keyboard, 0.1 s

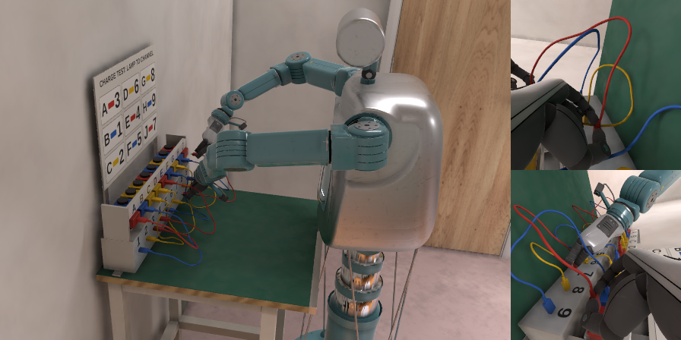R -162 702 1547, -56 83 5, -12 -2 -99, 4, tips 18 33 107, 18 59 108, 6 46 62. L -177 795 1440, -60 79 14, -20 3 -98, 4, tips 17 -33 107, 18 -59 109, 6 -45 62. Base. Camera 847, 2 43 90, 100 -5 0

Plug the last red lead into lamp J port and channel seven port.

R> a1 x4 thumb -1 -4 2 index -1 4 2 L> a2 x4
